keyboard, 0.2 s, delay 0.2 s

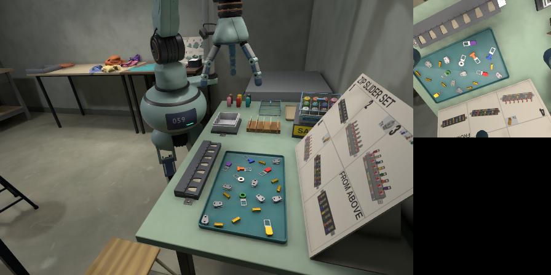R 58 150 609, 0 100 0, 94 0 35, 142, tips 0 -82 147, 71 41 147, -71 41 147. Base. Camera 433, -4 48 88, 100 8 0

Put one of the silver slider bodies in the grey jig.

B 13 -2 5.0
